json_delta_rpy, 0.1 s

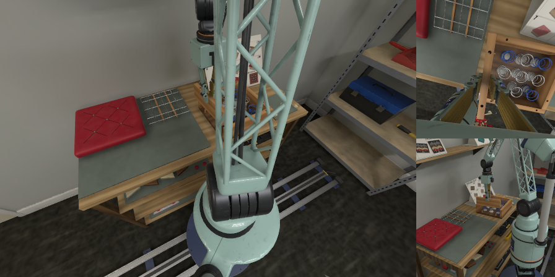R 329 -356 208, -2 5 -100, -43 -90 -3, 21. Base. Head -58 54. Camera 19 148 687, 31 -50 -81, -85 -53 0

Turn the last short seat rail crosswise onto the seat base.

{"arm": {"position": {"x": -0.7, "y": -4.4, "z": -2.1}, "rotation": {"roll": 0.1, "pitch": -0.1, "yaw": -0.6}, "grip": 0.05}}
